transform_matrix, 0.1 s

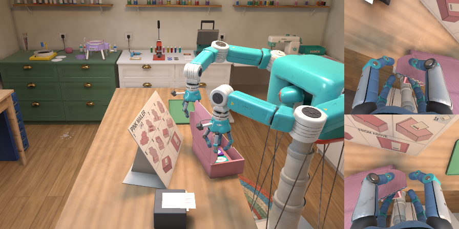R 550 -156 185, -1 0 -100, -86 -51 1, 45, tips 0 -29 123, 29 0 123, 0 29 123, -29 0 123. L 549 159 187, 1 1 -100, 83 -56 0, 44, tips 0 29 123, 29 0 123, 0 -29 123, -29 0 123. Base. Camera 965 1016 773, -24 -87 -43, -97 26 1
right matrix: 0.514 -0.858 -0.009 0.550 -0.858 -0.514 -0.005 -0.156 0.000 0.010 -1.000 0.185; gripper: 0.045; thumb: 0.000 -0.029 0.123; index: 0.029 0.000 0.123; middle: 0.000 0.029 0.123; ring: -0.029 0.000 0.123
left matrix: 0.562 0.827 0.007 0.549 0.827 -0.562 0.006 0.159 0.009 0.002 -1.000 0.187; gripper: 0.044; thumb: 0.000 0.029 0.123; index: 0.029 0.000 0.123; middle: 0.000 -0.029 0.123; ring: -0.029 0.000 0.123
base: 0.000 0.000 0.000

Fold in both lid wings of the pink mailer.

right gripper: 0.035; thumb: 0.000 -0.024 0.123; index: 0.025 0.000 0.123; middle: 0.000 0.024 0.123; ring: -0.024 0.000 0.123
left matrix: 0.562 0.827 0.006 0.549 0.827 -0.562 0.006 0.159 0.009 0.002 -1.000 0.187; gripper: 0.035; thumb: 0.000 0.025 0.123; index: 0.025 0.000 0.123; middle: 0.000 -0.024 0.123; ring: -0.025 0.000 0.123
